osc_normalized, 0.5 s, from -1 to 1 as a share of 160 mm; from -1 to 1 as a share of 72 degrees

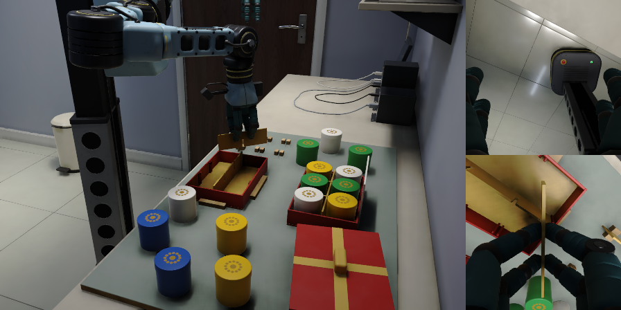R 324 -353 108, 5 1 -100, -21 98 0, 0, tips 19 -7 130, 19 6 131, -19 6 130, -19 -7 130. L 413 298 306, 0 0 -100, 0 -100 0, 112, tips 19 66 131, 19 -66 131, -19 -66 131, -19 66 131. Base. Camera 235 -1237 475, 7 90 -43, 100 -7 0

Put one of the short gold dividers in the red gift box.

[-0.192, -0.356, 0.000, 0.000, -0.015, -0.291, 1.00, 0.000, 0.000, 0.000, 0.000, 0.000, 0.000, 0.000, 0.000, 0.000, 0.000, 0.000, 0.000, 0.000, 0.000, 0.000, 0.000, 0.000, 0.000, -1.00, 0.000, 0.000, 0.000, 0.000, 0.000, 0.000, 0.000, 0.000, 0.000, 0.000, 0.000, 0.000, 0.000, 0.000, 0.000]
